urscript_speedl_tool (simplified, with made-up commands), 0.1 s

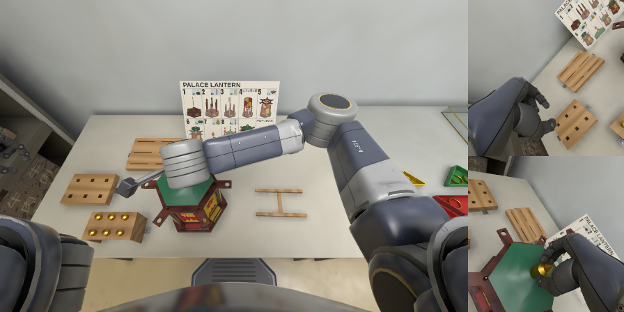R -148 460 240, -1 100 0, -50 -1 87, 21, tips 15 28 124, 23 64 125, 5 64 125, -10 43 56, -22 42 51. L -559 415 242, -1 100 0, -26 0 -96, 11, tips 15 -28 125, 15 -66 126, 6 -43 74, -10 -40 66, -21 -39 60. Base. Head 0 57. Camera 748, 0 84 54, 100 0 0

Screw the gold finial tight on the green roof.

right: speedl(in_tool([0.000, 0.000, 0.000, 0.01, -0.02, -0.50]), a=5)
right: rq_move(195)
right: set_thumb([0.000, -0.012, 0.000])
right: set_index([-0.004, 0.013, 0.000])
right: set_middle([0.000, 0.011, 0.001])
right: set_ring([0.000, 0.000, 0.000])
right: set_little([0.000, 0.000, 0.000])
left: speedl(in_tool([0.000, 0.000, 0.000, 0.00, 0.00, 0.00]), a=5)
left: rq_move(227)
left: set_thumb([0.000, 0.000, 0.000])
left: set_index([0.000, 0.000, 0.000])
left: set_middle([0.000, 0.000, 0.000])
left: set_ring([0.000, 0.000, 0.000])
left: set_little([0.000, 0.000, 0.000])
set_base([0.000, 0.000, 0.00])
set_head([0.00, 0.00])
